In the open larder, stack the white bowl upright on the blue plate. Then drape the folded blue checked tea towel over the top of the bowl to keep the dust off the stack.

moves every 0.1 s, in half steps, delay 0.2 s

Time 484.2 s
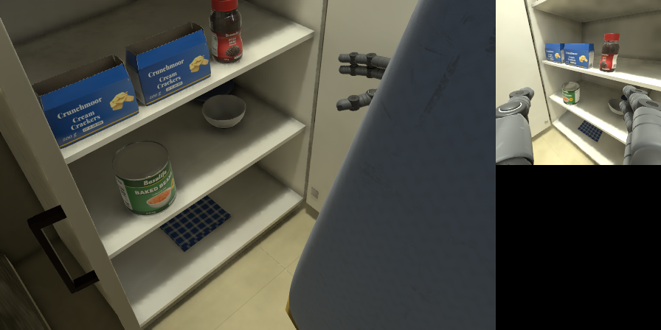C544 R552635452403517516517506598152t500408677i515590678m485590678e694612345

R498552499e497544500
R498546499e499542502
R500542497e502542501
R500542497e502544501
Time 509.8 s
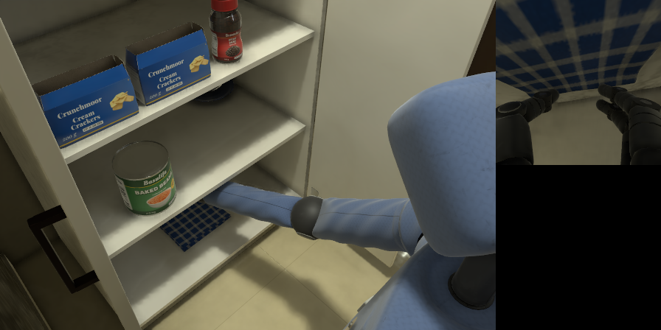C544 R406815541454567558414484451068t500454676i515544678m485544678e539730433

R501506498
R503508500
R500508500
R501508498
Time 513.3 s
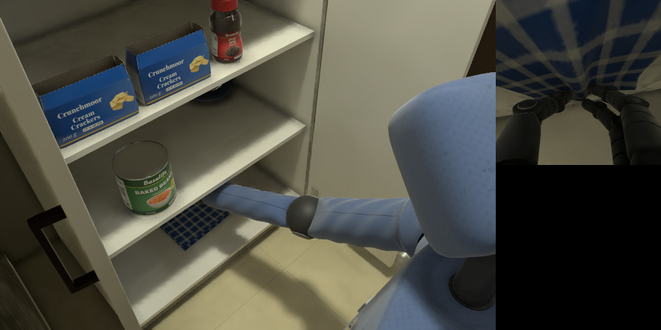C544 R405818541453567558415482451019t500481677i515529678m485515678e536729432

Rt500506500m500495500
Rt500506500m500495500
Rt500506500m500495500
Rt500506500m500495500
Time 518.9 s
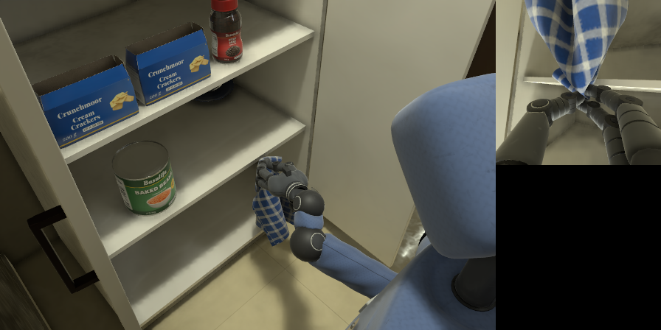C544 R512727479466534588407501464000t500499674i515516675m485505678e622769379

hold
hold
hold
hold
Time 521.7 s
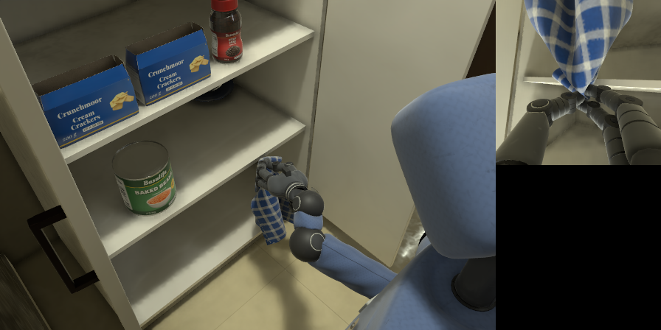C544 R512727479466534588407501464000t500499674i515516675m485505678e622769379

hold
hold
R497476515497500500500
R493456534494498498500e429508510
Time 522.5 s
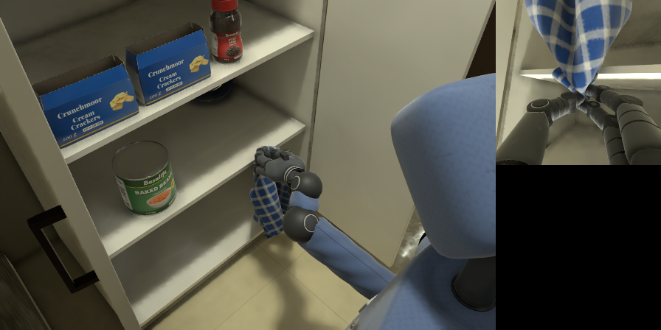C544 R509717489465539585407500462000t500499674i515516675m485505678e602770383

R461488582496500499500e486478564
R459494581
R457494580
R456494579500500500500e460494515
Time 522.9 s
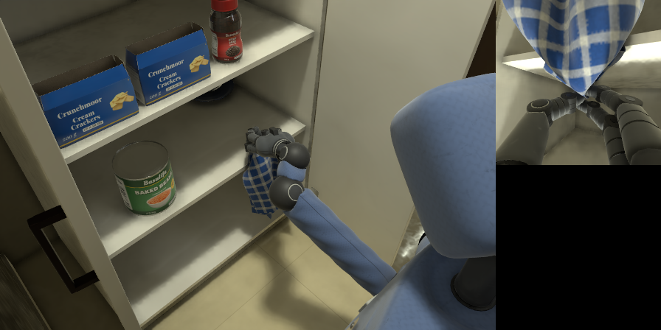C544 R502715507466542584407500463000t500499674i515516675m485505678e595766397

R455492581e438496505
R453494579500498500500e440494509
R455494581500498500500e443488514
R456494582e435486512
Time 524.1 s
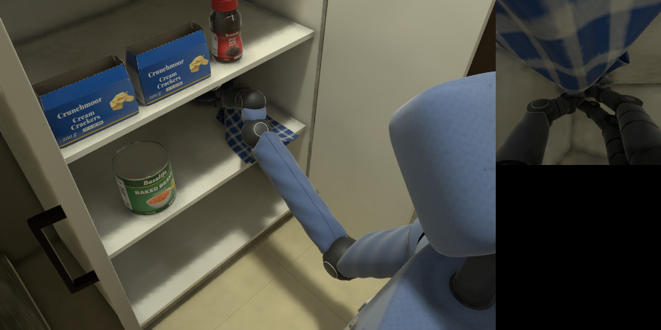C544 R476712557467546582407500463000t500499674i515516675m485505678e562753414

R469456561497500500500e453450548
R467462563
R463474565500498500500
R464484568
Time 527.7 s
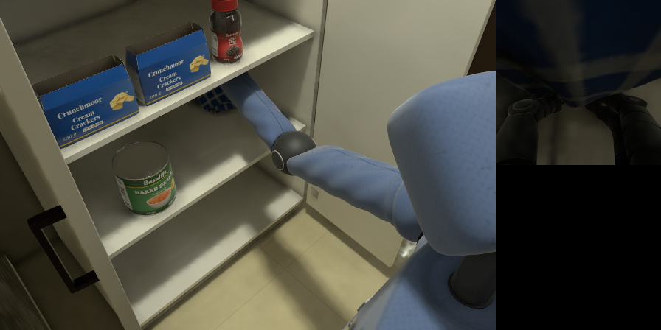C544 R445707619469556577407499463033t500470677i515527678m485524678e527692456

R504470488510500503500i500508500m500508501
R508450479518500506500i500503500m500508501
R511432471523498509500i500498499m500503500e512562469
R514426463526498511500i500496499m500500499e514568463
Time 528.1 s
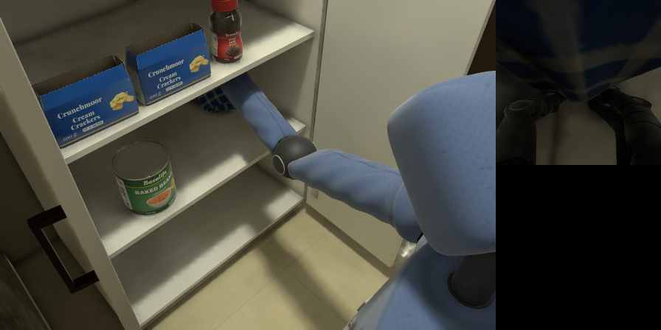C544 R445702617468550580407500463042t500468677i515535679m485531678e529698453

R523436447525500510500e521580456
R533452430521500508500m500499500e531590451
R543472413517500504500e539598442
R551486401512502504500e544600435
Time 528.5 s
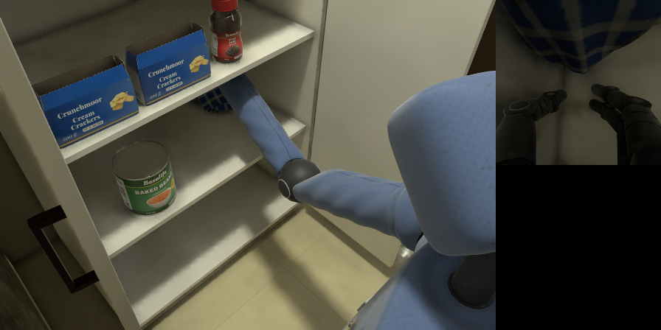C544 R450690606464535586408500462040t500468677i515531678m485531678e533714444

R556496395509502504500e546596432
R554496394509500504500e549588432
R553494395509500504500e551580433
R553496395508500503500e552574434
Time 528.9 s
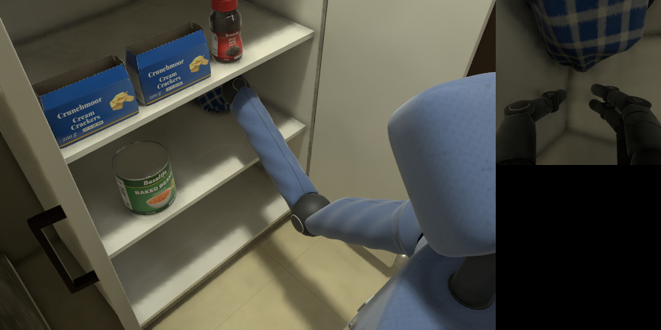C544 R461688585463528589408500462040t500468677i515531678m485531678e543734430

R555496396508502503500e552568434
R556496398509502504500e552564434
R552496400508502503500e552558434
R548496406508500503500e549550442
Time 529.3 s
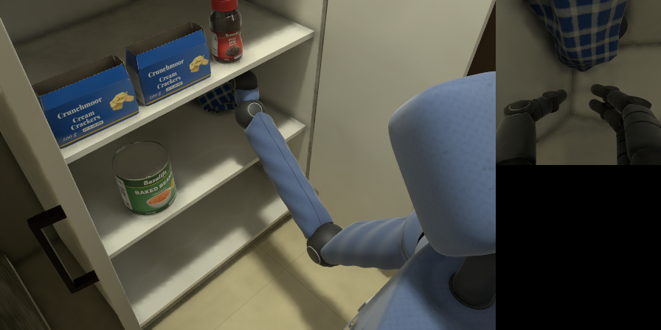C544 R472688564463522590407500462040t500468677i515531678m485531678e553749417

R537494428506500502500e538536454
R526498450504502501500
R513496475
hold
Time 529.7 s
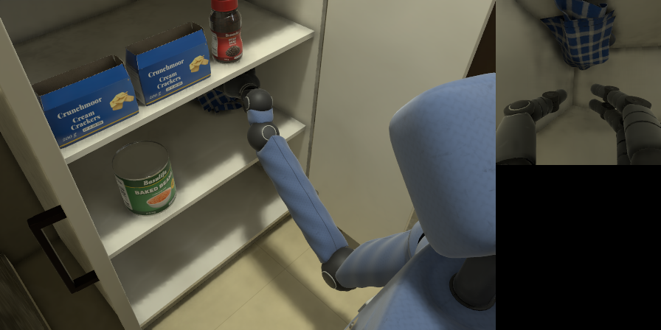C544 R480688548463518591407500462040t500468677i515531678m485531678e562757407

hold
hold
hold
hold
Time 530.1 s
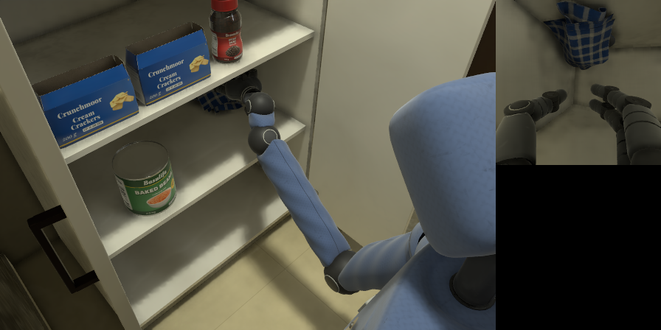C544 R480688548463518591407500463040t500468677i515531678m485531678e562757406

hold
hold
hold
hold
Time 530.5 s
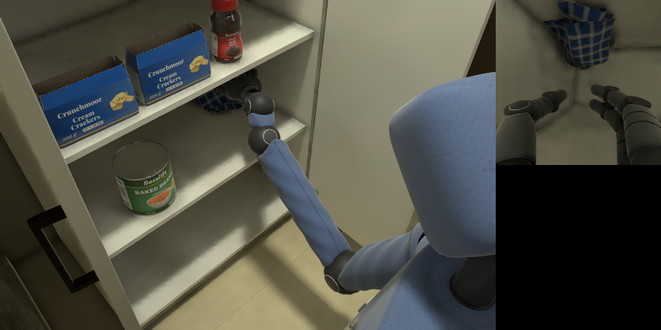C544 R480688548463518591407500463040t500468677i515531678m485531678e562757406

done
